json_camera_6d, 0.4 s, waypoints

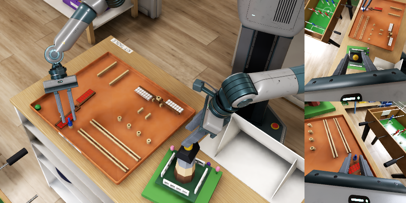R -333 68 1495, 19 97 16, -96 22 -19, 31. L 109 101 1123, -41 50 76, 25 -74 62, 50. Base. Camera 2042, 1 -64 -77
{"right": {"position": [-0.333, 0.068, 1.495], "rotation": [0.223, 0.114, -0.968, -0.955, 0.222, -0.194], "gripper": 0.031}, "left": {"position": [0.109, 0.101, 1.123], "rotation": [-0.876, -0.449, -0.175, 0.255, -0.740, 0.623], "gripper": 0.050}, "base": [0.000, 0.000, 0.000]}

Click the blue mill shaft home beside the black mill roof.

{"right": {"position": [-0.333, 0.068, 1.495], "rotation": [0.222, 0.114, -0.968, -0.956, 0.223, -0.193], "gripper": 0.000}, "left": {"position": [0.110, 0.101, 1.123], "rotation": [-0.876, -0.449, -0.175, 0.255, -0.740, 0.623], "gripper": 0.050}, "base": [0.000, 0.000, 0.000]}
